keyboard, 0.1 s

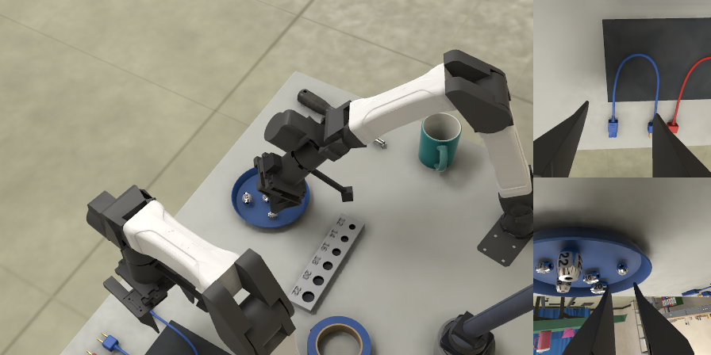R -50 1238 876, -65 76 -5, 9 1 -100, 27. L -222 1163 603, 0 100 -3, -71 -3 -71, 75. Camera 1282, -4 80 60, 100 6 0

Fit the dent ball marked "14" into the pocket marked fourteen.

R> s1
